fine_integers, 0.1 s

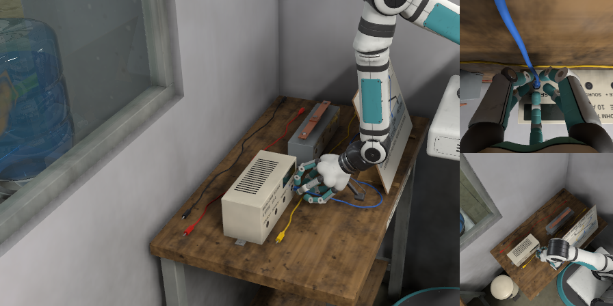R 478 179 46, 73 1 -68, 54 59 59, 29, tips 0 -21 147, 21 -7 147, 12 17 147, -16 21 148, -21 -7 147. Base. Camera -12 1611 1069, 38 -77 -51, -91 -42 -5
47793,17883,4621,10641,21157,4718,2948,0,-2110,14674,2116,-746,14662,1206,1707,14704,-1572,2097,14767,-2053,-686,14685,0,0,0

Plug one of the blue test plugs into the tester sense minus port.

47785,17860,4524,10622,21167,4718,1847,0,-1610,14674,1616,-546,14662,906,1207,14704,-1072,1497,14667,-1553,-486,14685,-16,-4,2
